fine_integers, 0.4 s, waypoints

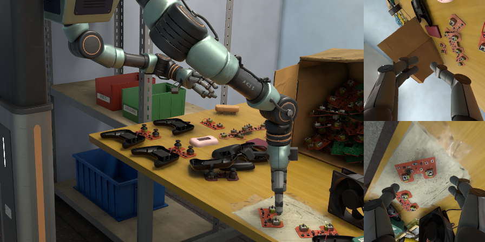R 295 -626 55, 9 -5 -99, 74 68 3, 103, tips 0 -61 146, 12 59 147, -12 59 147. L 578 -39 152, 32 -91 -27, 51 41 -76, 23, tips 0 21 145, 12 -20 146, -12 -20 146. Camera -679 -1439 654, 59 74 -31, 79 -62 4
29548,-62582,5484,12255,27805,-150,10288,0,-6110,14568,1152,5894,14667,-1151,5881,14704,57831,-3872,15163,3377,21029,-14114,2338,0,2065,14521,1152,-1991,14615,-1151,-1974,14632

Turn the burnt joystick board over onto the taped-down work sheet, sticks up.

32078,-60293,10312,12291,27889,-98,10294,0,-6138,14585,1151,5847,14660,-1151,5837,14701,57853,-3774,15149,3370,21030,-14115,2372,0,2092,14484,1151,-2004,14609,-1152,-1987,14602
